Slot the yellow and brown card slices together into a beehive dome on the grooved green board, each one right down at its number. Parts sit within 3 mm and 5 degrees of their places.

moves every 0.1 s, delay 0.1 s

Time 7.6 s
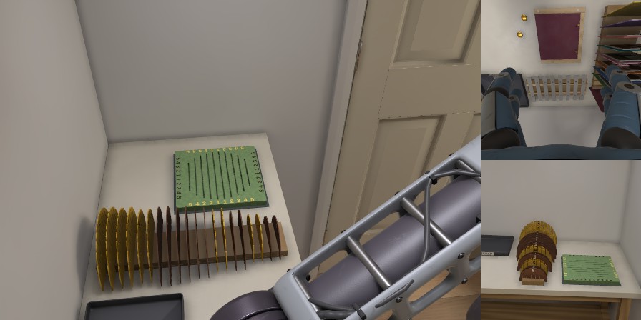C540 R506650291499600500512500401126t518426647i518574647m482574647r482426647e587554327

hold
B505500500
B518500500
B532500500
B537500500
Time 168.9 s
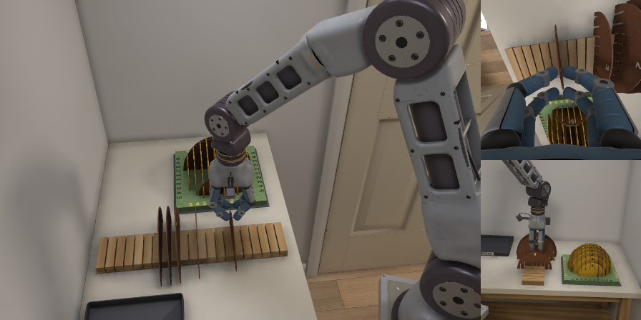C540 R497685426499600500400499495005t518489646i518510646m482511647r482489646e558562387

hold
hold
hold
R499508499
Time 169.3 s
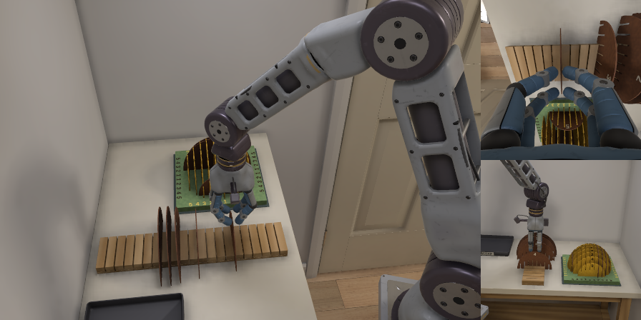C540 R497687425500600500401500488005t518489646i518510646m482511647r482489646e558562387

R499515498
R499516499
R500512500
R500507500
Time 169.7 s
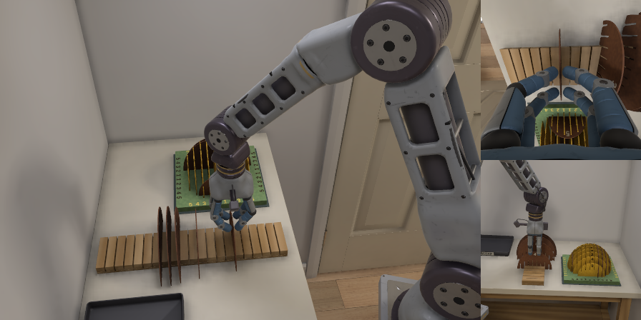C540 R497692424500600500401500488005t518489646i518510646m482511647r482489646e555563388

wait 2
Rt500501500i500499500m500498500r500501500
Rt500504500i500495500m500494500r500504500
hold
Rt500504500i500495500r500504500
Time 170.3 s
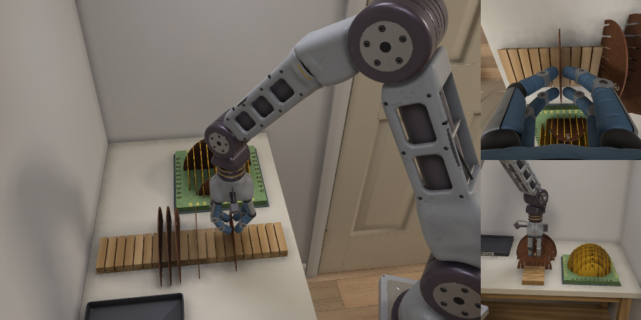C540 R497693424500600500401500488003t518490646i518509646m482509647r482490646e554564389

Rt500501500i500499500m500497499r500501500
Rt500505498i500493497m500491496r500508497
R500498500t500509495i500487493m500485492r500514493
R500488500t500511494i500484491m500483491r500517491
R500478500r500516492
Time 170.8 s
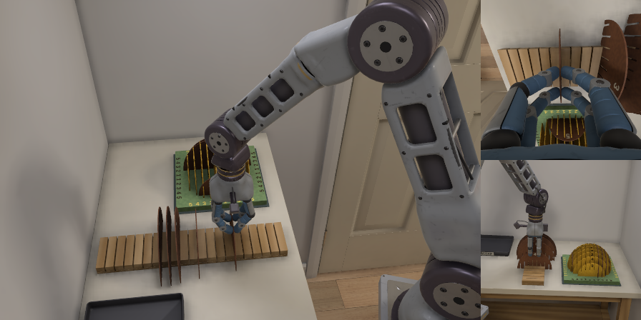C540 R497693424500600500401500488000t518493646i518506647m482506647r482492647e554564389

R500483500
R500494500
hold
hold
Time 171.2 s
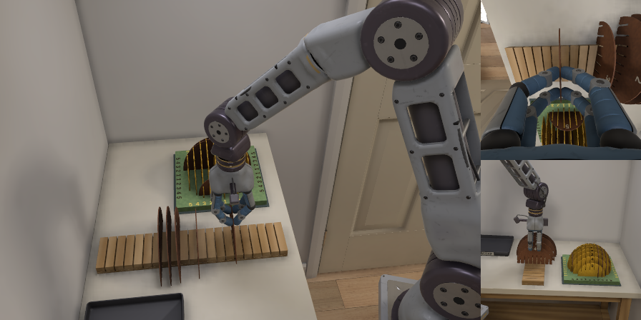C540 R497687424500600500401500488000t518493646i518506646m482506646r482493646e557562387

R499493507500507500500
R498486513500515501500
R498484517500519501500
R498485518501519500500
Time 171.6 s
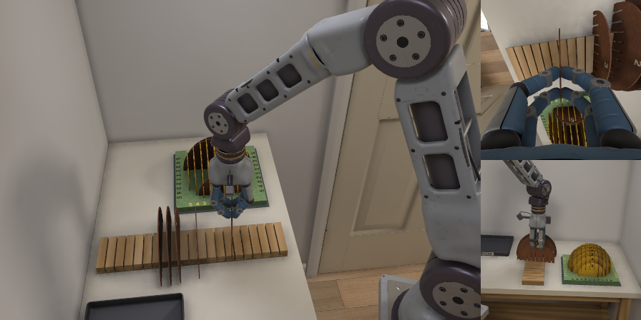C540 R497683428499600500400499503000t518493646i518506646m482506646r482493646e558561387

R498485519501519500500
R498485518500519500500
R498486519500519501500
R498486519501519501500
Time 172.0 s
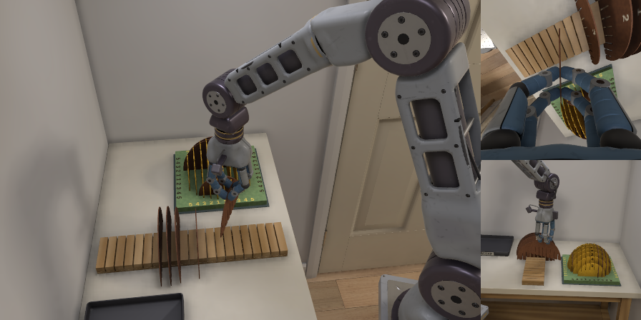C540 R496676436499600500405499531000t518493646i518506646m482506646r482493646e560561389

R498486519501519500500
R497486519501519500500
R497487520501519500500
R497487520501519500500
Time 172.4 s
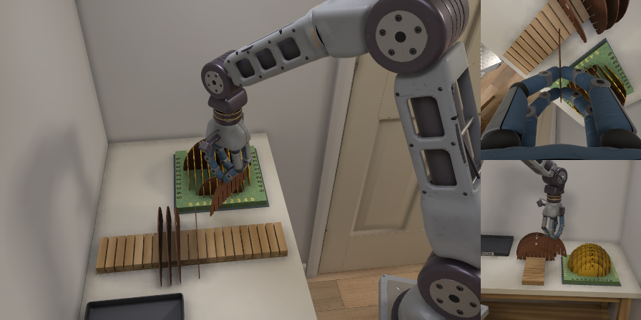C540 R495670444499600502418498557000t518493646i518506646m482506646r482493646e560562391

R497489520500519500500
R497489520500519501500
R496489521501519501500
R496490521501519500500
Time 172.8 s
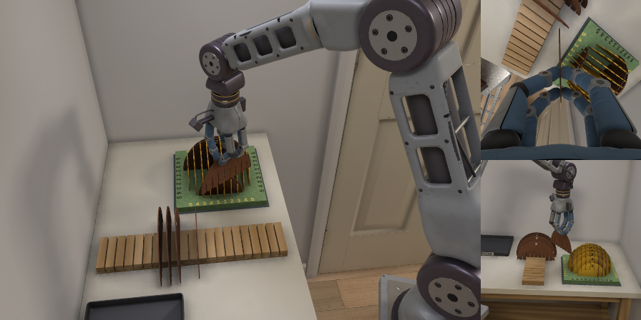C540 R493665453499600502437497578000t518493646i518506646m482506646r482493646e559563395

R495493522501519500500
R494496522501519501500
R493499522501519501500
R492503521500519500500
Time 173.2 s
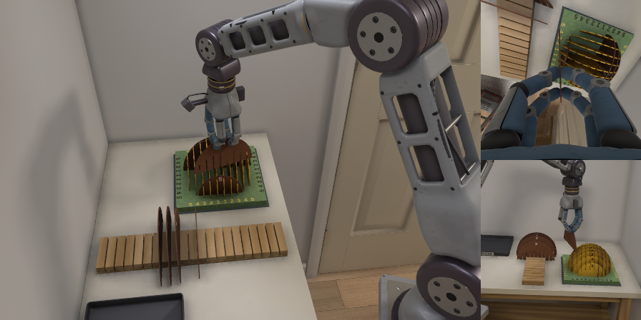C540 R491663462499600504462496592000t518493646i518506646m482506646r482493646e557566399

R493509518500519500500
R494512514501517500500
R497508508501510501500
hold
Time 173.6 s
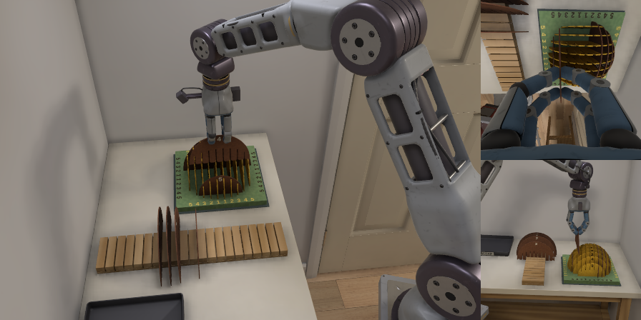C540 R488666469500600504487496599000t518493646i518506646m482506646r482493646e553571405

hold
hold
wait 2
R500502500
R500504500
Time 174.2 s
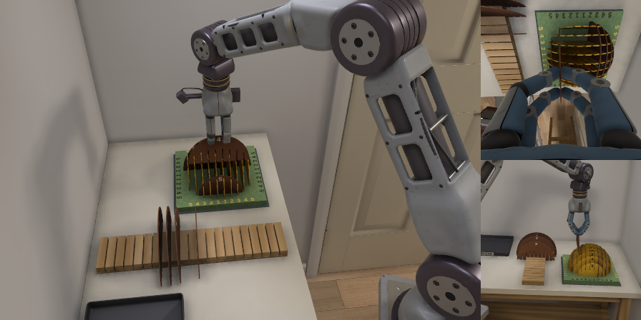C540 R488666469499600504487496599000t518493646i518506646m482506646r482493646e552571405

R500505500i500486493r500516492
R500504500
R500506500
R500509500
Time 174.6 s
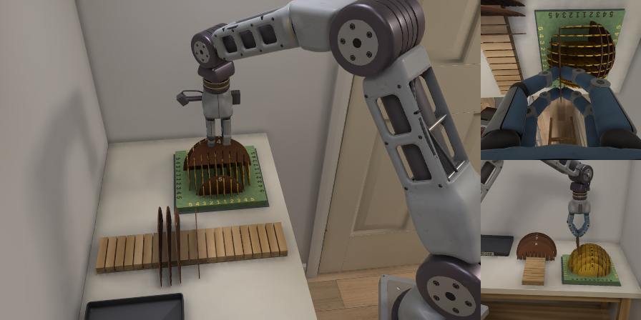C540 R488668469499600504487496599000t518493646i518506646m482506646r482493646e552571406

R499514500
R500518500
R500521500
R500520500
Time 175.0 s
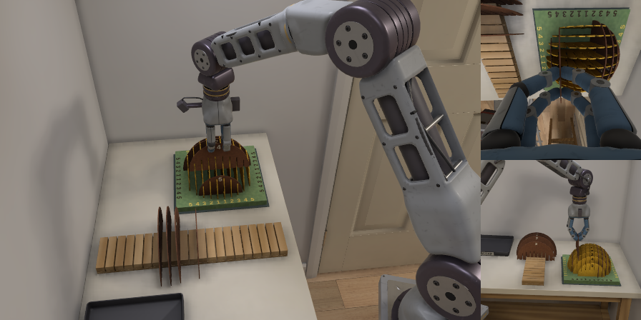C540 R488674469499600504487496599000t518493646i518506646m482506646r482493646e551573407

R500515500
R500511500
R500514500
R499519500
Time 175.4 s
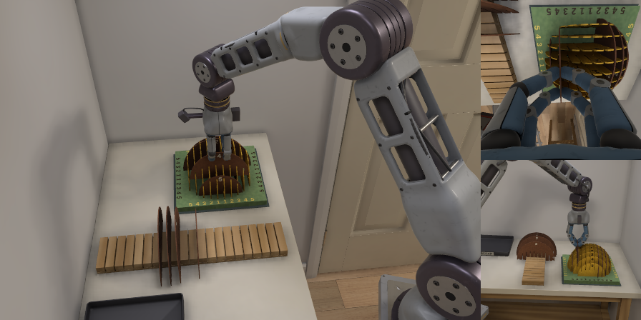C540 R488680470499600504487496599000t518493646i518506646m482506646r482493646e549574408

R499521500
R500520500
R500516500
R500511500
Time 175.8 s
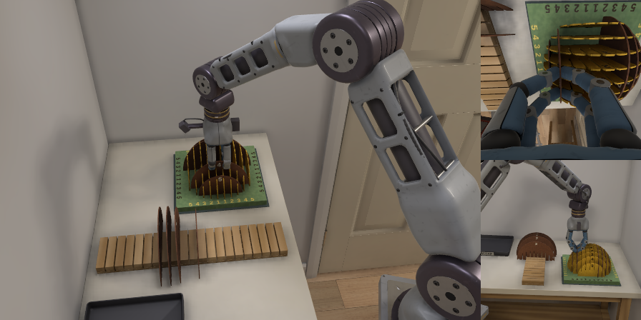C540 R488688469499600504487496599000t518493646i518506646m482506646r482493646e547577411

R500506500
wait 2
R500501500t500505498i500493497m500492496r500508496
Rt500501500i500499500m500499500r500501500
Rt500499500i500501500m500501500r500499500
R500498501
R500488500t500499500i500501500m500501500r500499500
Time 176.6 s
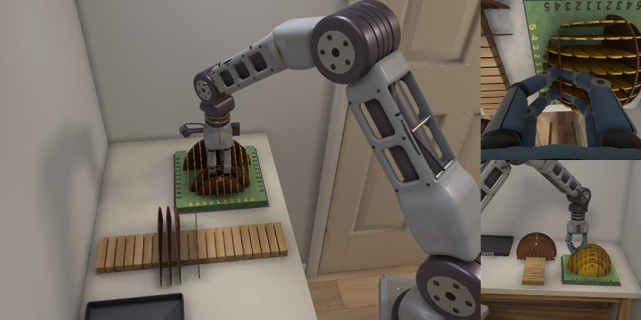C540 R488690469499600504487496599000t518492646i518507646m482507647r482492646e546578411

R499476499500498499500
R498471496500491499500t500499499
R498476492499485500500t500499500i500502500m500503500r500499500
R497480487499482500500
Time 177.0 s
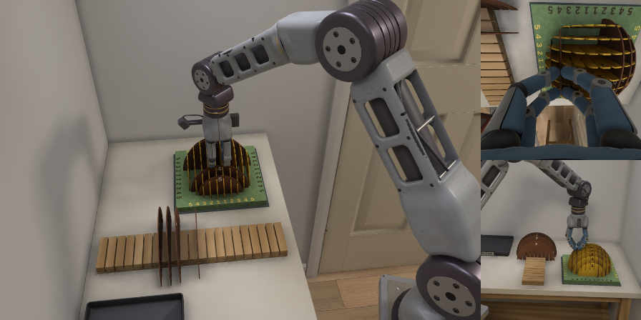C540 R488682469500600504482496598001t518491646i518508646m482508647r482491646e548575409

R496486483500481499500t500499501i500502500
R495491479500481499500r500499500
R495496477499481500500i500501500
R494498477499481500500
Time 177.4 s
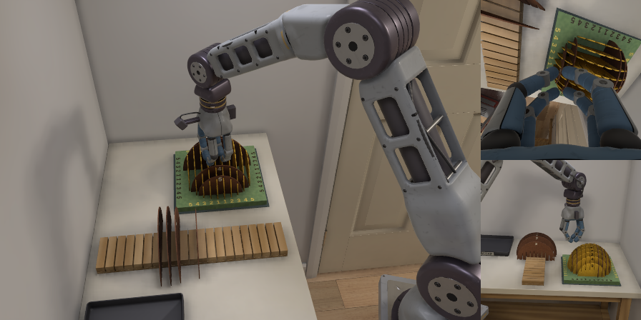C540 R486676462499600504456496590004t518490646i518510646m482510647r482490646e550571403

R494500477499481499500
R494501476499481499500
R495500477500481500500
R495500477500481500500
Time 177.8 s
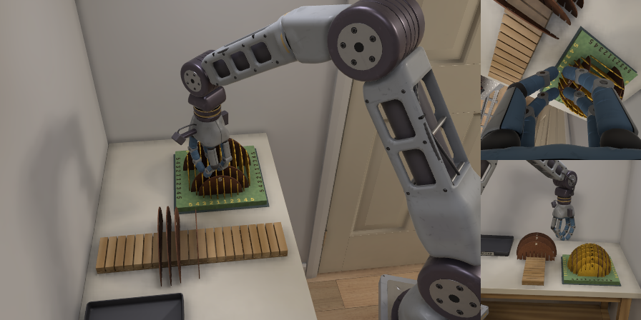C540 R484676452499600502432498573005t518490647i518510646m482511647r482490646e550569399

R494500477499481500500
R494501476499481499500
R495500477499482499500
R495501477499482500500
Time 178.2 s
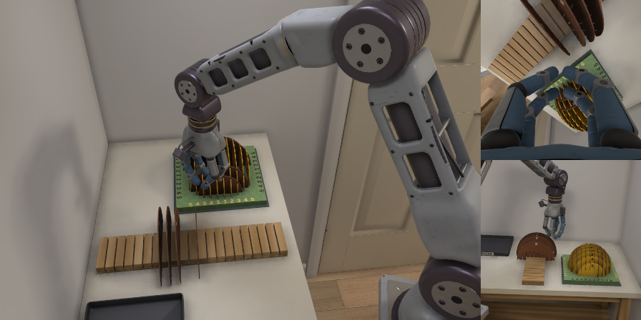C540 R481676441499600502414498551005t518490647i518510646m482511647r482490646e550567394

R495501477499481500500
R494501476500481500500
R494503476500481499500
R494506478499481499500
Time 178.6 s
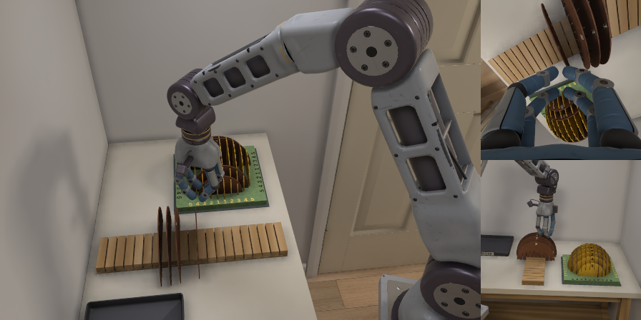C540 R479676431499600501403499525005t518490647i518510646m482511647r482490646e550566389

R495511481499481500500
R497515486499482500500
R498518491499484500500
R499512497500490500500
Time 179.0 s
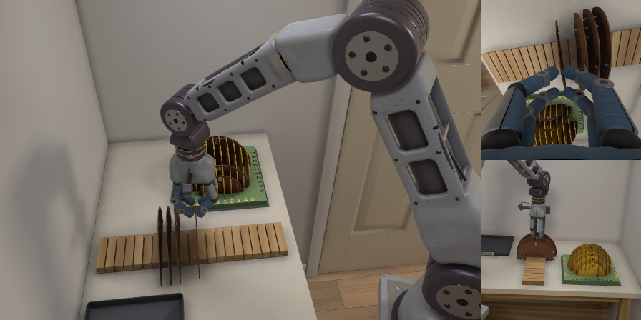C540 R477680423500600500400500497005t518490647i518510646m482511647r482490646e548566387

R500504499
hold
hold
R500507500
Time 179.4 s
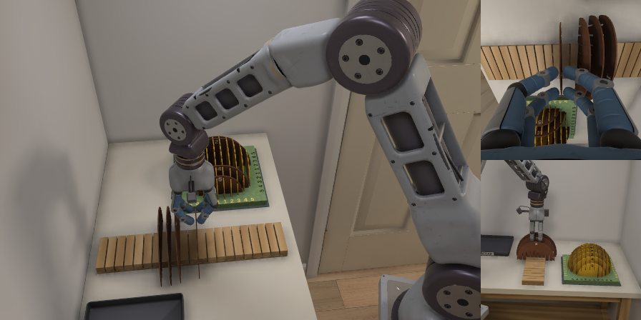C540 R477683422500600500401500488005t518490647i518510646m482511647r482490646e546567387

R500515500
R500516499
R500512499
R500507500
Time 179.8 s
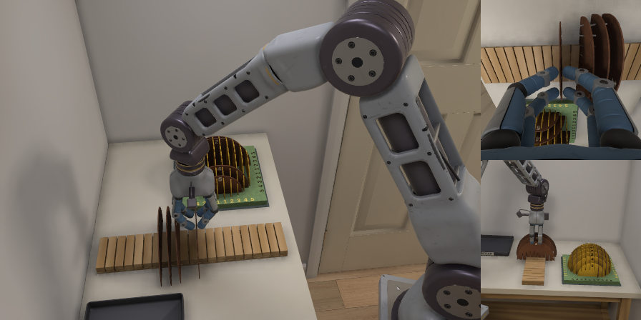C540 R477688422500600500401500489005t518490647i518510646m482511647r482490646e544569388

hold
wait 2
Rt500503500i500497500m500496500r500503500
Rt500505500i500495500m500494500r500504500
Rt500505500r500504500
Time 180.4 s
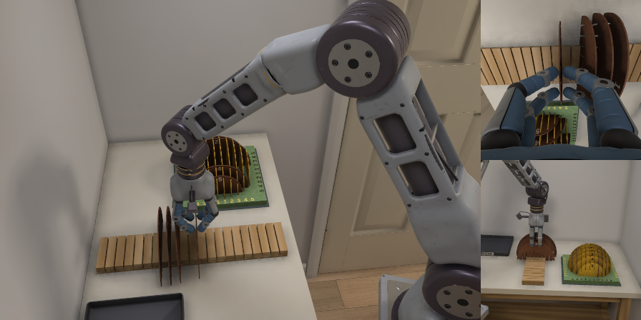C540 R477690422500600500401500489004t518490647i518510646m482510647r482490646e544569389

Rt500502500i500495500m500498499r500505500
Rt500504498i500494497m500493496r500506497
R500500500t500508495i500488494m500487493r500511494
Rt500512494i500484491m500482491r500516491
